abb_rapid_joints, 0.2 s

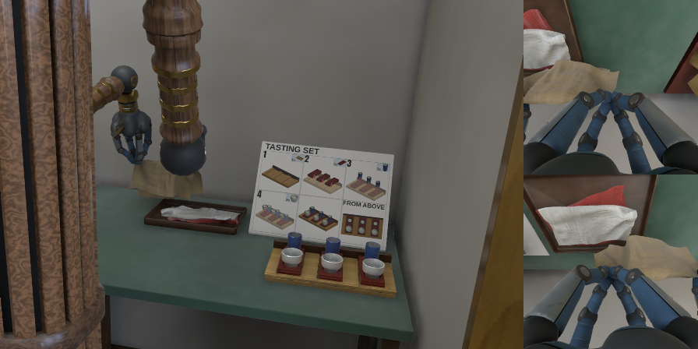R joints -6 21 -13 90 -1 -94 -26, 743 -79 171, 30 0 -95, 68 70 21, 8, tips 0 -13 180, 8 -2 180, 0 14 179, -9 1 178. L joints -7 21 -8 91 -2 -95 -31, 747 106 173, 30 0 -96, -67 71 -21, 2, tips 0 10 180, 11 2 180, -1 -11 180, -11 -1 181. Torso joints 561. Base. Camera -776 -559 617, 95 14 -28, 17 -98 6
T_ROB_R: MoveAbsJ [-5.8,20.9,-13.1,90.5,-0.8,-94.2,-26.1], vmax, fine, tool0;
T_ROB_R: g_MoveTo 7.8;
T_ROB_R: Set_thumb [0.0,-13.2,180.2];
T_ROB_R: Set_index [7.8,-1.8,179.8];
T_ROB_R: Set_middle [0.0,14.2,178.5];
T_ROB_R: Set_ring [-9.4,1.2,178.2];
T_ROB_L: MoveAbsJ [-6.8,20.5,-8.3,91.0,-1.7,-94.5,-30.5], vmax, fine, tool0;
T_ROB_L: g_MoveTo 1.8;
T_ROB_L: Set_thumb [0.0,10.3,180.2];
T_ROB_L: Set_index [11.4,1.9,180.1];
T_ROB_L: Set_middle [-1.2,-11.1,179.8];
T_ROB_L: Set_ring [-11.3,-1.5,181.4];
Set_torso [560.6];
Set_base [0.0,0.0,0.0];

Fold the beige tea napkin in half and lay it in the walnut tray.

T_ROB_R: MoveAbsJ [-4.0,20.5,-12.6,90.9,-1.1,-92.7,-28.4], vmax, fine, tool0;
T_ROB_R: g_MoveTo 0.0;
T_ROB_R: Set_thumb [0.0,3.7,170.3];
T_ROB_R: Set_index [-13.3,0.1,165.8];
T_ROB_R: Set_middle [0.1,-4.8,167.5];
T_ROB_R: Set_ring [8.4,0.1,166.3];
T_ROB_L: MoveAbsJ [-8.3,21.4,-9.0,89.6,-2.2,-92.6,-28.4], vmax, fine, tool0;
T_ROB_L: g_MoveTo 0.0;
T_ROB_L: Set_thumb [0.0,-6.0,171.1];
T_ROB_L: Set_index [-10.8,-0.1,166.7];
T_ROB_L: Set_middle [-0.1,10.8,166.6];
T_ROB_L: Set_ring [12.7,0.2,166.4];
Set_base [-0.1,0.0,0.0];
